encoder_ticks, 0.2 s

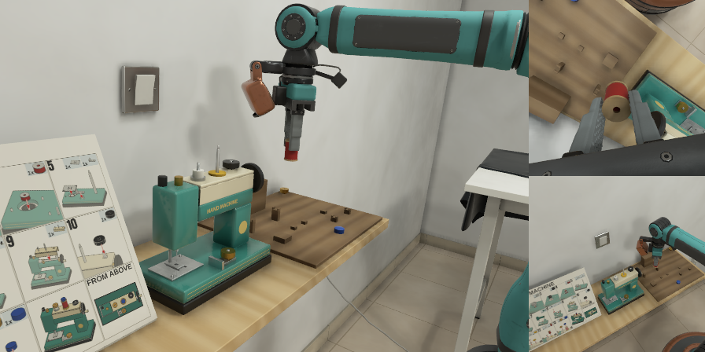R joints -15 -13 102 0 91 -38, 506 120 234, 0 -1 -100, -80 60 0, 27. Base. Camera -19 846 405, 61 -75 -27, -76 -65 7
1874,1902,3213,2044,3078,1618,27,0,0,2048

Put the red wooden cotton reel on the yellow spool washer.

1798,1935,3145,2047,3109,1683,18,0,0,2048
